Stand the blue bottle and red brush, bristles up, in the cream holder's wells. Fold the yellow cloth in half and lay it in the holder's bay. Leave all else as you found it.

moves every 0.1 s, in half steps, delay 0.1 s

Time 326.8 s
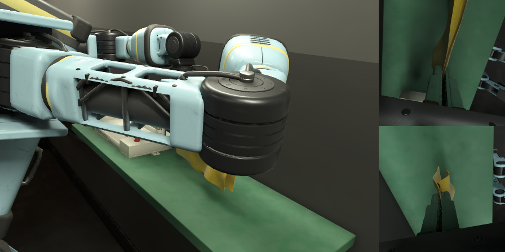C519 R529566409495600507421500439003e518523331 L500565449505600493420500440003e438520502

R402486541500490500500 L399488538502494501500
R400492544499490502500 L398494540e443500577
R403496546499490502500 L400496544499496502500e438502573
R405498553500490500500 L402498551499496502500e430502570
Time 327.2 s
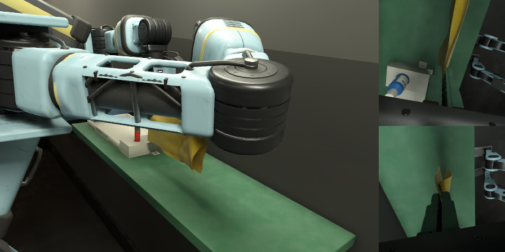C519 R509560418495600507425500433003e521521339 L479560457505600494422500437003e427519518

R411498562500490500500 L406498559
R416500572499492502500 L414500568500498503500
R421504578499492502500 L421504578
R429502582500492500500e498490617 L429502582
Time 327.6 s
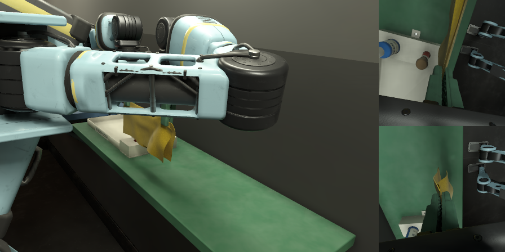C519 R490560431494600506430500428003e525519359 L459559469505600494424500435003e411520533

R435502577500494500500e491486607 L435502577
R440502570500494500500e484448586 L442502569
R442504569500494503500e470402578 L444502568
R438502576502494501500e459396582 L441502576
